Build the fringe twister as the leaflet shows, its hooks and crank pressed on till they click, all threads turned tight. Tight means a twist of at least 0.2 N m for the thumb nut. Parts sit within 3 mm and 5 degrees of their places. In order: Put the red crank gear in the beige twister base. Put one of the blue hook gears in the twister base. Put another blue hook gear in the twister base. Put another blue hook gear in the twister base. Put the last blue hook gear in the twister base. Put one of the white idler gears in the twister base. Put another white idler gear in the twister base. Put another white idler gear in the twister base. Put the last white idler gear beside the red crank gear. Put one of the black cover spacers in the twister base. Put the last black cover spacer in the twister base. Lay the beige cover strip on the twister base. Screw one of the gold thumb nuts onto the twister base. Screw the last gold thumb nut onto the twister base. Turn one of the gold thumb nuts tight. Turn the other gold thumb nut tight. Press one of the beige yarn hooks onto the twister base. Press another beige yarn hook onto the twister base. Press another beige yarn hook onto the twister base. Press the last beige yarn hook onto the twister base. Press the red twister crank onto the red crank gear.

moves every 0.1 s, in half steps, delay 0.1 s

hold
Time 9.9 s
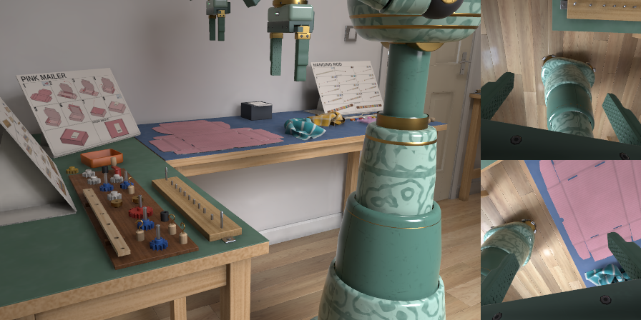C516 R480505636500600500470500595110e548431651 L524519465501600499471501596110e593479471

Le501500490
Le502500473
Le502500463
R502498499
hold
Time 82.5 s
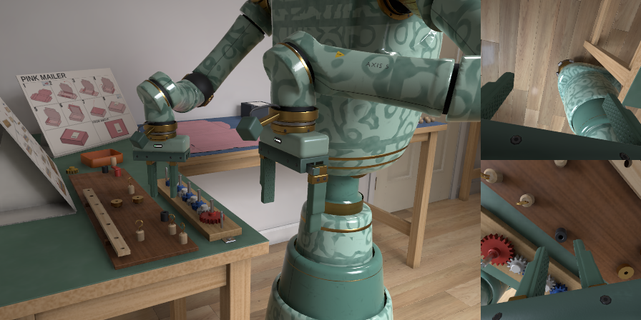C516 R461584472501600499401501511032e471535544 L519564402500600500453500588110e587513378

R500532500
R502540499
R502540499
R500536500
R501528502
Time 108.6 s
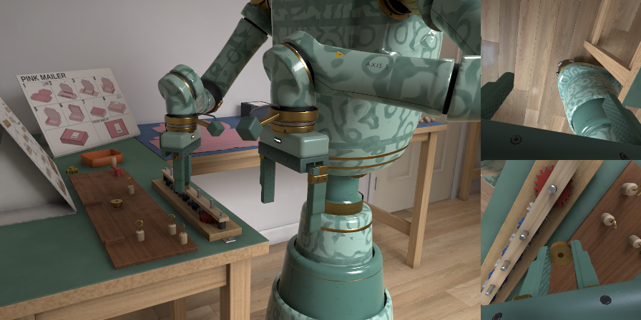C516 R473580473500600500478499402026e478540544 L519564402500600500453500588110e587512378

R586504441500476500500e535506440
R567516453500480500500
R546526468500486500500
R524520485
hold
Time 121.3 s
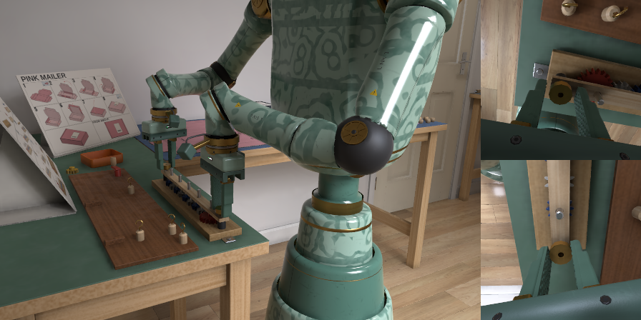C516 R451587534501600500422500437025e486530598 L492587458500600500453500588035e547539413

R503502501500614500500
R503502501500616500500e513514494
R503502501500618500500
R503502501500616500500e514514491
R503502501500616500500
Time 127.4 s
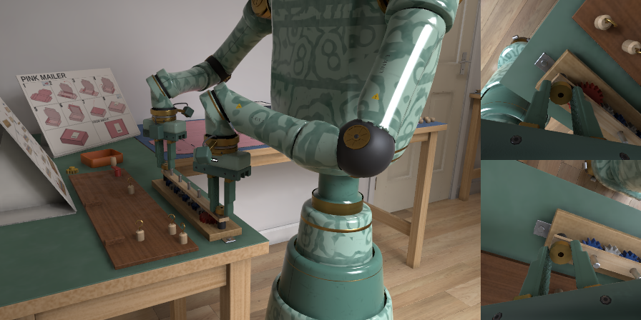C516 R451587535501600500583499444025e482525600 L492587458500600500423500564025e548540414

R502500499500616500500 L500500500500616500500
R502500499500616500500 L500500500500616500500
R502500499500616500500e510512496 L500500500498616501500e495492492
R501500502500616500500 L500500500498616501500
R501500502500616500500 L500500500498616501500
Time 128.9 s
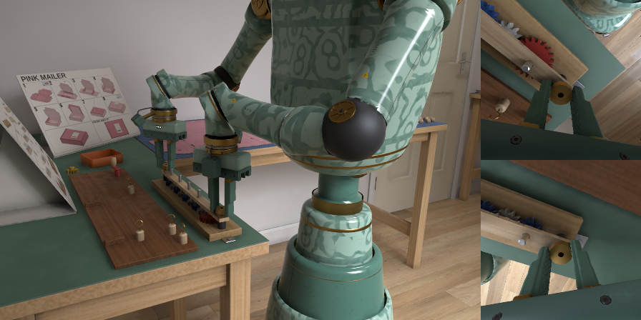C516 R451587534500600499417501555025e489533596 L492587458501600500578499437025e541531406

R503500501499616498500e514514491 L499500498499616503500e498496497
R503500501499616498500 L499500498499616503500
R503500501502616499500e514514491 L499500498499616503500
R503502501502616499500 L500500500499616503500
R503502501500616500500e517514489 L500500500499616503500
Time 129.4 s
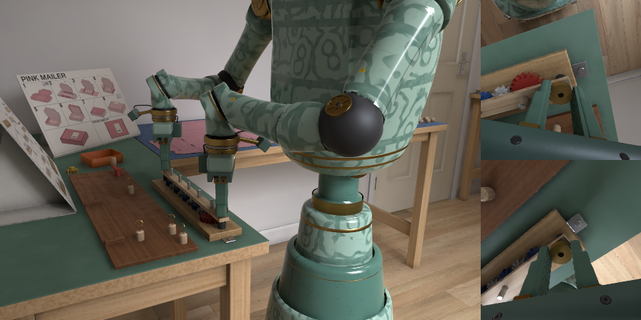C516 R451587534500600500506500600025e492536594 L492587458501600500485500401025e540529405

R503502501500614500500 L500500500500616500500
R503502501500614500500e516516488 L500500500500616500500e496496498
R503502501500608500500 L500500500498608501500
R503502501500570500500 L500500500498570501500
R503502501499528498500
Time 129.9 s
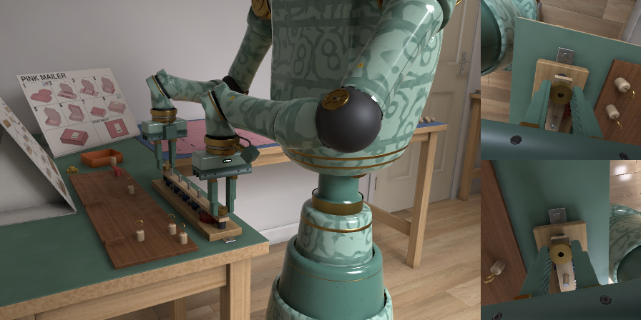C516 R451587534500600500588500547025e496540591 L492587458500600500408500462025e538527404

hold
hold
R503502501500500500510 L500500500500500500510
R503502501500500500509 L500500500500500500509
hold
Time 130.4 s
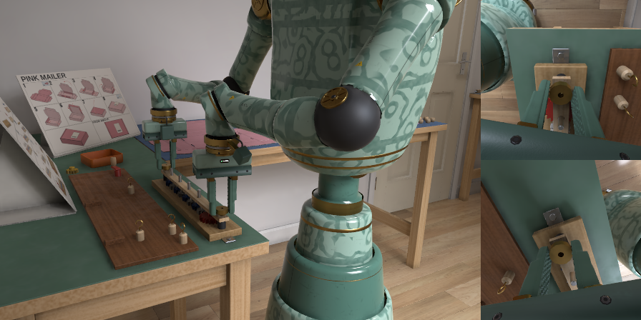C516 R451587535501600499594500535036e496540591 L492587458501600500404500473036e538527404

hold
R500498500500492500500 L500500500500492500500
R500498500500452500500e495496503 L500500500500454500500
R500498500500410500500 L500498500500412500500
R500498500500390500500e488488510 L501498502500390500500
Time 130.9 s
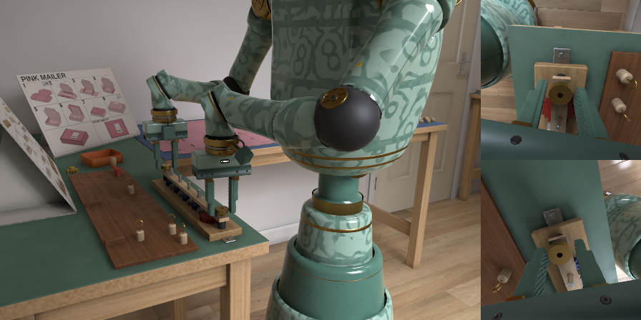C516 R451587535501600499588500548034e496540591 L492588458501600500408501461034e538527404

R500500500500386500500 L501500502500386500500
R502500499500384500500 L500500500500386500500e510512508
R501500502500384500500 L500500500500386500500
R500498500499386498500e489488509 L500500500500386500500
R500498500499386498500 L503500501500386500500
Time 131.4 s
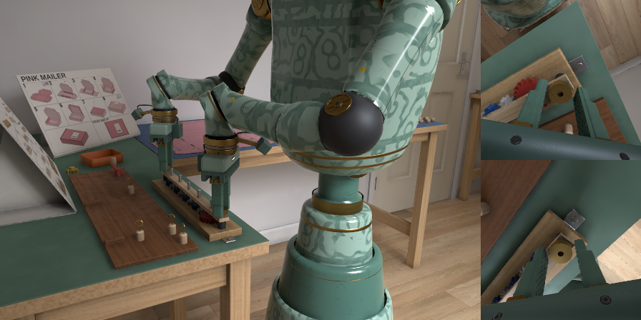C516 R451587534500600500505500600034e492536594 L492587458500600500485500401034e540529405

R500500500500384500500 L502498499500384500500
R501500502500384500500e489490509 L500498500500386500500
R500498500500384500500 L500500500500386500500
R500498500500386500500 L501500502500386500500e510514508
R500498500500384500500 L500500500500386500500
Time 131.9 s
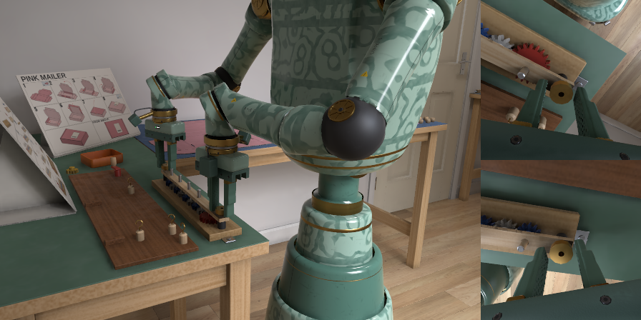C516 R451587535501600500416501555034e489533596 L492588458500600500577500436034e541531406

R503500501500384500500e494492506 L500500500502386499500
R500500500498384501500 L500500500502384499500
R502500499499386498500 L500498500500384500500
R500498500500386500500e490490504 L501498502500386500500e509512511
R500498500500384500500 L501500502500386500500
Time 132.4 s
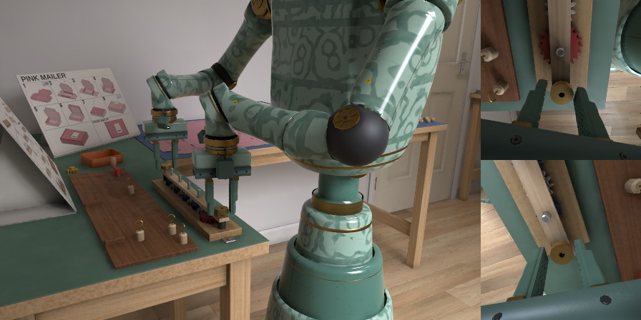C516 R452587534501600500411501455034e486530598 L492588458500600500594500534034e543534408

R500500500498384501500 L503500501500386500500
R500498500500384500500e493492504 L500500500502386499500
R501500502500384500500 L500500500502384499500
R500500500499386498500 L500500500500386500500
R500498500500384500500e495492503 L502498499500386500500e511514514
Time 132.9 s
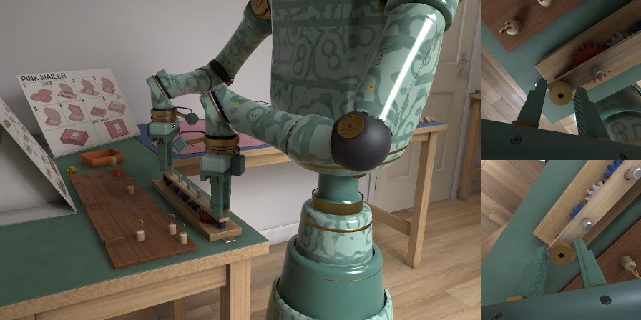C516 R452587534501600500494500400034e484528599 L492588458500600500519500598034e545537411

R500498500498386501500 L500498500502386499500
R500500500498386501500 L500498500502386499500
R500500500500384500500e492492503 L500500500500384500500
R502500499500384500500 L500500500500386500500
R500498500499392498500 L501500502500394500500
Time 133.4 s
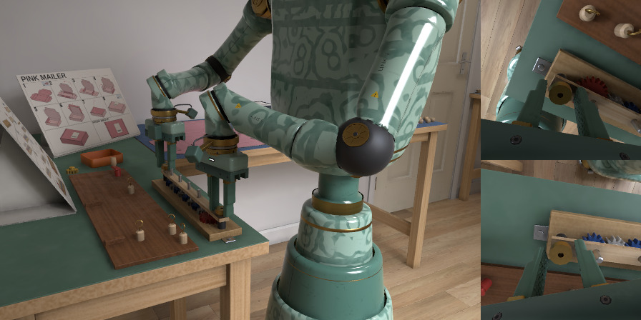C516 R451587535501600500583499444034e482525600 L492587458500600500425500566034e548540414

R500498500500432500500 L501498502500432500500
R500498500500474500500 L502500499500474500500
hold
L500500500500500500500
R501500502
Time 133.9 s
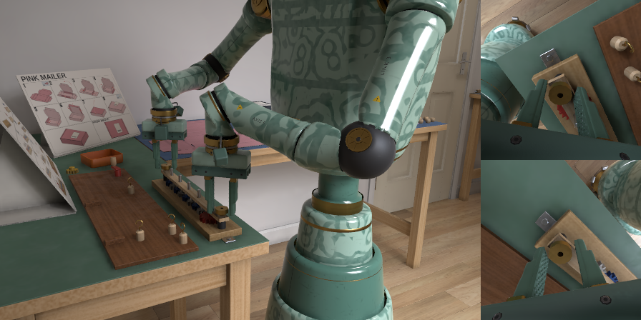C516 R451587534501600500600499493034e481524600 L492588458500600500402500521034e549541416

hold
R500500500500500500466 L500498500500500500466
hold
hold
hold
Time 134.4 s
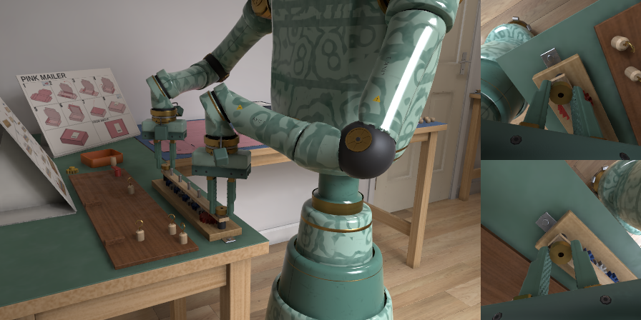C516 R451587535501600500600499493025e481524600 L492588458501600500402501521025e549541416

R502500499500508500500e506506498 L500498500501508502500
R502500499500546500500e508508497 L500498500501546502500
R502500499500588500500 L500498500498588501500
R502500499500612500500 L500498500499612503500e492492488
R502500499500616500500 L500498500501616502500
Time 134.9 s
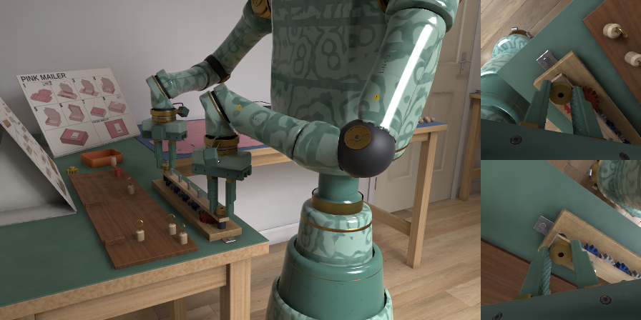C516 R451587535501600500593499463025e482525600 L492588458501600500414501550025e548540415

R502500499500616500500e510512496 L500498500498616501500
R502500499500616500500 L500498500498616501500
R502500499500616500500e511512495 L500498500500616500500
R502500499500616500500 L500500500500616500500
R500500500500616500500 L500500500498616501500
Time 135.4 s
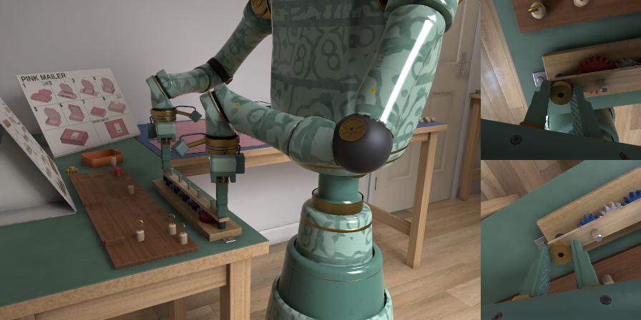C516 R451587535501600499514499401025e484527599 L492588458500600500500500600025e546537411

R501500502500616500500e510512496 L500498500498614501500
R501500502502616499500 L500500500498614501500
R501500502502614499500e510512494 L500500500498616501500e497494495
R503500501500614500500 L500500500499616503500
R503500501500616500500 L500500500499616503500
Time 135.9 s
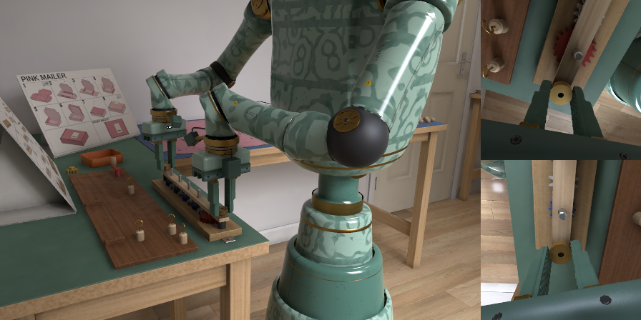C516 R451587534501600499422500438025e486530598 L492588458501600500586499550025e543535409

R503500501502616499500e510512494 L500500500498616501500
R503500501502616499500 L500500500498616501500
R503500501500616500500e512514492 L500500500499616503500
R503500501499616498500 L500500500499616503500
R503500501499616498500e512512492 L500500500499616503500e498494497
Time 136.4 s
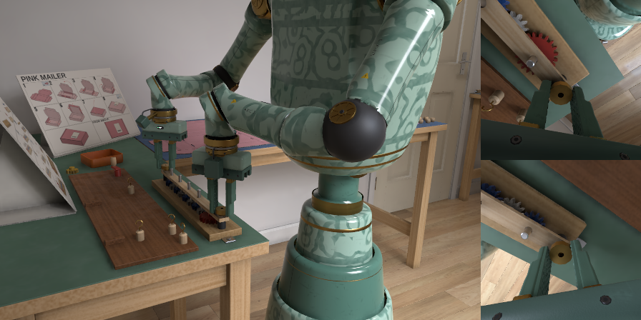C516 R451587534500600500407500537025e489533596 L492588458501600500587499450025e541532406

R503500501500616500500 L500500500499616503500
R503500501500616500500e514514491 L500500500499616503500
R503500501501616497500 L500500500500616500500
R503500501499616498500e512514490 L500500500500616500500
R503500501500614500500 L500500500498616501500
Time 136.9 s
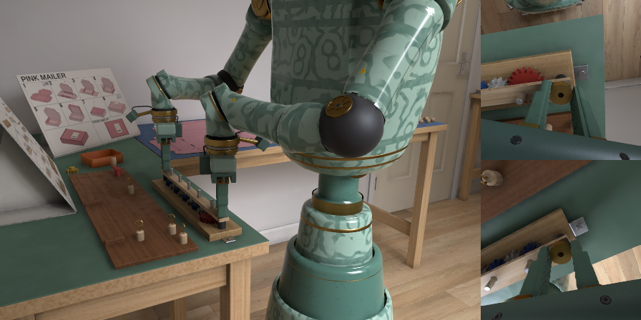C516 R451587534501600500486500599025e492536594 L492588458500600500501500400025e540529405

R503500501500616500500e517514489 L500500500499616503500e498496497
R503500501500616500500 L500500500499614503500
R503500501500616500500e517516487 L500500500498616501500
R503500501500608500500 L500500500498608501500
R503500501500568500500 L500500500498570501500
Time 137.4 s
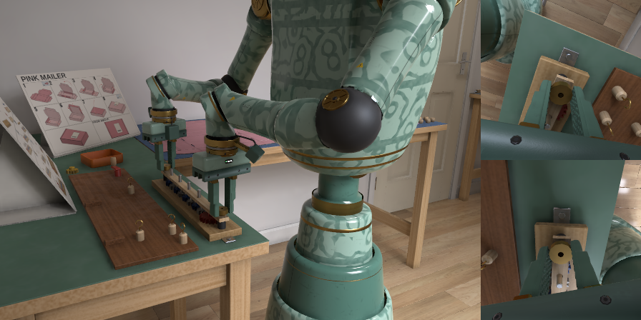C516 R451587534500600499578500562025e495539591 L492588458500600500414500449025e538527404

R503500501500528500500
hold
L500500500500500500500
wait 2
R503500501500498500510 L500500500500500500510
R503500501500498500509 L500500500500500500509
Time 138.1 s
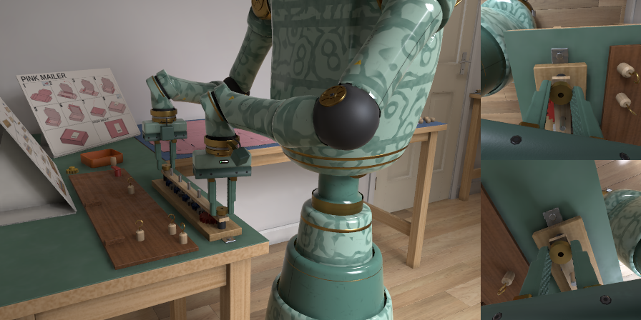C516 R451587534500600499594500535025e496540590 L492588458500600500402500478025e538527403

hold
hold
R500500500500492500500 L500498500500492500500
R500500500500454500500 L500498500500454500500e507508503
R500498500500412500500e491490508 L501498502500412500500
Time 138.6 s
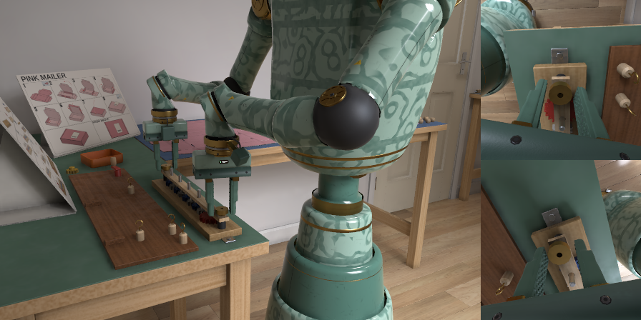C516 R451588535501600499593500537034e496540591 L492588458500600500403500476034e538527403

R500498500500388500500 L503500501500388500500
R501498502500384500500 L500500500500384500500
R500500500499384498500e486488511 L500500500500384500500
R500500500499384498500 L500500500500386500500
R500500500500384500500 L502500499500384500500
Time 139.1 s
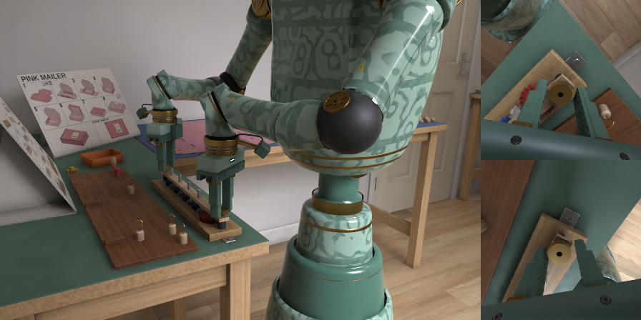C516 R451587535501600499526500597034e493537593 L492588458500600500461500408034e539529405

R500498500500386500500e489488509 L500498500500384500500e510512508
R500498500500386500500 L501498502500386500500
R500498500500386500500 L501500502500386500500
R500500500500384500500e491490508 L500500500500384500500
R501500502499384498500 L502500499502384499500
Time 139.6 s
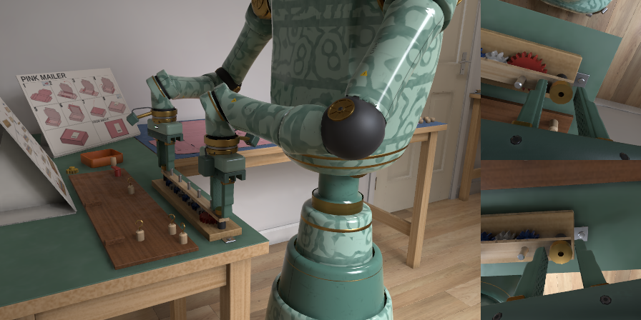C516 R451587534501600500430501571034e489533596 L492588458500600500560500420034e541531406

R503500501499384498500 L502500499502386499500
R500498500500384500500e492490505 L500498500500384500500e508512509
R500498500498386501500 L500500500500384500500
R502500499498384501500 L501500502500384500500
R500500500500384500500e492490503 L500500500500386500500
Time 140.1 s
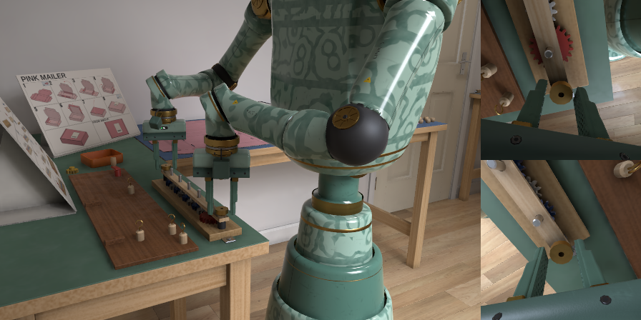C516 R451587535501600499403501475034e487531597 L492588458500600500599500512034e543534408

R500498500500386500500 L500498500502386499500
R500498500500386500500 L500498500502386499500
R500498500498386501500e493494504 L501500502502384499500e509516514
R500500500500384500500 L501500502500384500500
R501500502500384500500 L502500499500384500500
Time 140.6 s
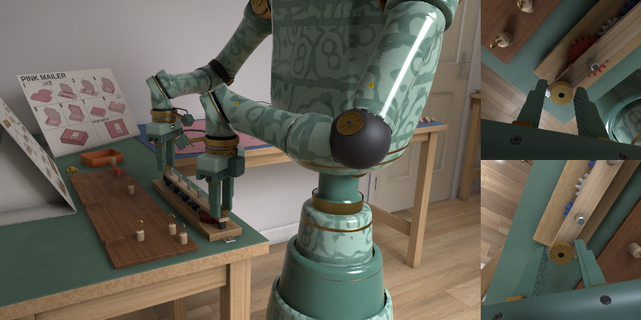C516 R451587534501600500473500404034e485528599 L492588458500600500540500592034e545536410

R500498500500384500500e493490504 L500498500500384500500
R500498500499386498500 L500500500502386499500
R500500500500384500500 L500500500502386499500
R500500500498384501500e495494503 L500500500500386500500
R502498499497386499500 L500498500500384500500
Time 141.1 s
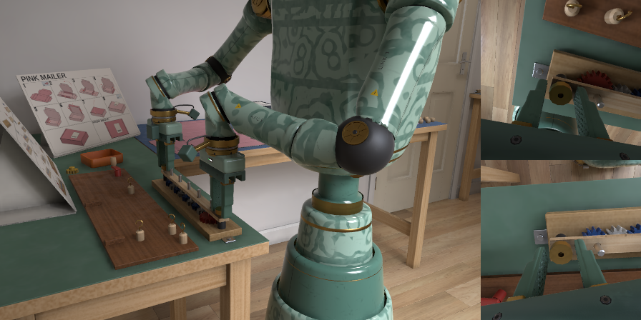C516 R451588535501600500570499429034e482525599 L492588458500600500441500581034e547539413

R503498501499392498500 L503498501500392500500e513516520
R500498500500430500500 L500498500500430500500
R500500500500474500500 L501500502500474500500
hold
L500500500500500500500
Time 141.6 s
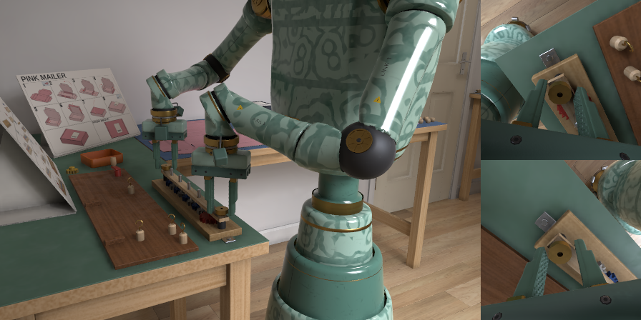C516 R451587534501600500600499493034e481524600 L492588458500600500402500521034e549542417

R500500500500500500466 L500500500500500500466
hold
hold
hold
R502500499500508500500 L500498500501508502500
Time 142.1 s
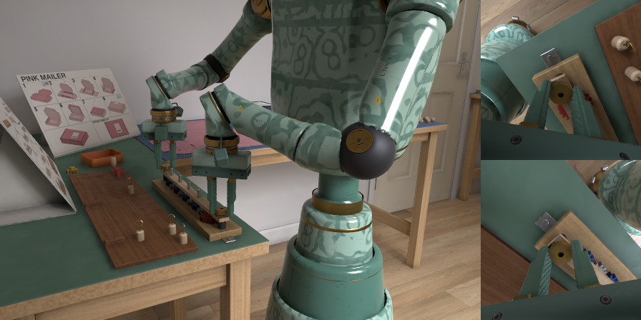C516 R451588535501600500600499493026e481524600 L492588458501600500402501521025e549542417

R502500499500548500500 L500498500501546502500
R502500499500590500500e509508499 L500498500498590501500
R503500501500612500500 L500498500498612501500
R503500501500616500500 L500498500498616501500
R502500499500616500500e510512496 L500498500500616500500
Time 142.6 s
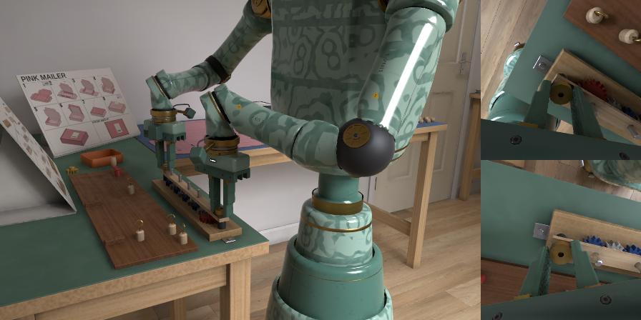C516 R451588535501600499576499435026e482525600 L492588458500600500434500575025e548540414

R502500499500614500500 L500498500500614500500
R502500499500616500500 L500498500500616500500
R503500501500616500500e510510496 L500498500498614501500e495492492
R503500501502616499500 L500498500499616503500
R503500501502616499500 L500498500499616503500
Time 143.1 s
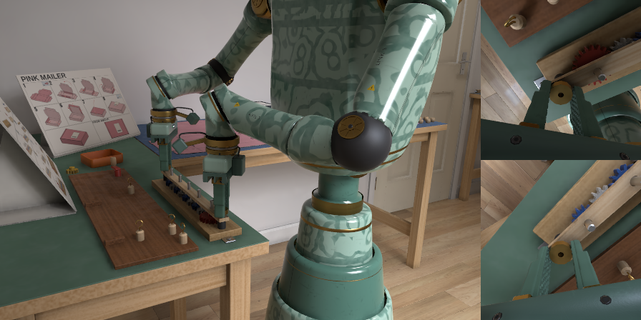C516 R451588534501600499482499402026e484527599 L492588458500600500531500595025e545537411

R503500501502614499500e510512494 L500498500498616501500
R503500501502616499500 L500498500498616501500
R503500501502616499500 L500500500498616501500
R503500501500616500500e510512494 L500500500498616501500e492494495
R503500501500616500500 L500500500498616501500
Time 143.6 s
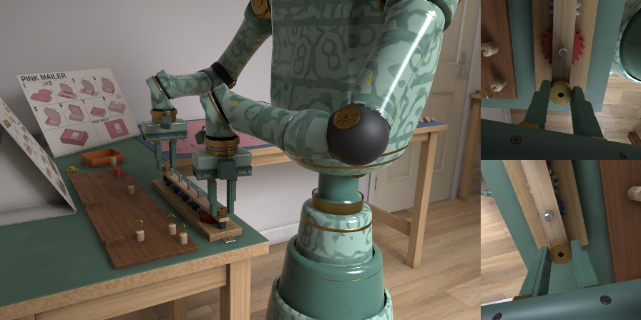C516 R451588534500600499406500466026e486530598 L492588458500600501598499521025e543534408

R503500501500616500500e512514492 L500500500498616501500
R503500501500614500500 L500500500499616503500
R503500501500614500500e512514492 L500500500499616503500
R503500501502616499500 L500500500499616503500
R503500501500616500500e514514491 L500500500499616503500
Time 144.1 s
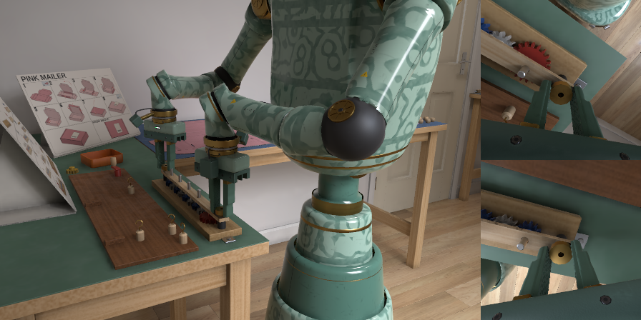C516 R451588534500600499423501563026e489533596 L492588458501600500567500426025e541531406

R503500501500616500500 L500500500499616503500
R503500501500616500500e515514490 L500500500499614503500e498494497
R503500501499616498500 L500500500498616501500
R503500501499616498500e517514489 L500500500500616500500
R503500501500616500500 L500500500500616500500
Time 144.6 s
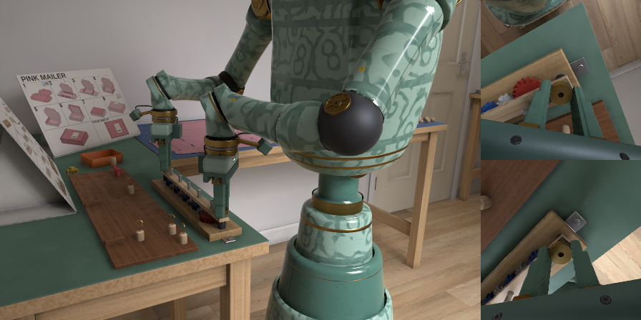C516 R451588534500600499516500599026e492536594 L492588458500600500470500405025e539529405

R503500501500616500500 L500500500498616501500
R503500501500616500500e517516487 L500500500498616501500e496496498
R503500501500608500500 L500500500498608501500
R503500501500570500500 L500500500498570501500
R503500501500528500500 L500500500500528500500
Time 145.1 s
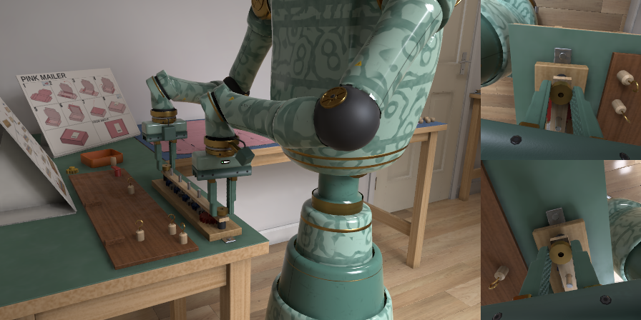C516 R451588534500600500591500540026e496540590 L492588458501600500404501473025e538527404

hold
hold
R503500501499498498510 L500498500501500502510
R503500501499498498508 L500498500501500502509
hold
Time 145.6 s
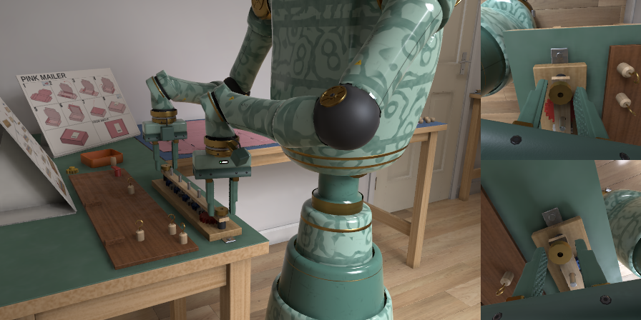C516 R451588534501600499593499536036e497540590 L492588458500600500402500478035e538527403

hold
R500500500501492502500 L500500500500492500500
R500500500501454502500 L500500500500454500500
R500498500500412500500e489490509 L500500500500412500500
R500498500499390498500 L501500502500388500500
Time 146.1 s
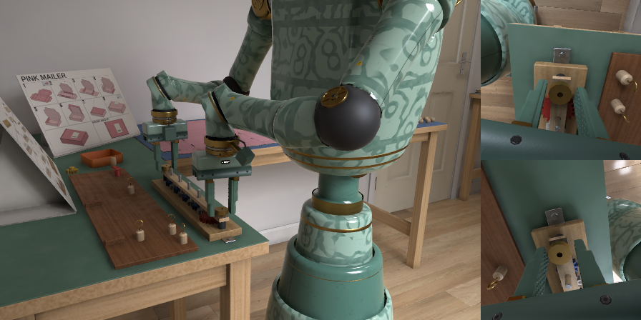C516 R451588534500600500584500555034e496540591 L492588458500600500409500458034e538527403

R501498502500384500500 L503500501502384499500
R500500500500384500500e488488510 L502498499502384499500e509512506
R500498500500386500500 L500498500500384500500
R500498500499386498500 L501500502500386500500
R501500502499384498500e489488509 L500500500500384500500
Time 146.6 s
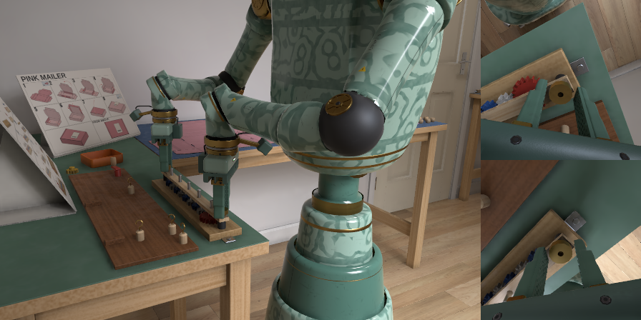C516 R451588534501600500506500600034e492536594 L492588458500600500481500402034e540529405

R502500499500384500500 L500500500502384499500
R502500499498384501500 L500500500502384499500
R500498500500386500500e488488508 L500500500500386500500e508512509
R498498501500386500500 L500500500499386498500
R500498500500384500500e492490505 L503498501500384500500
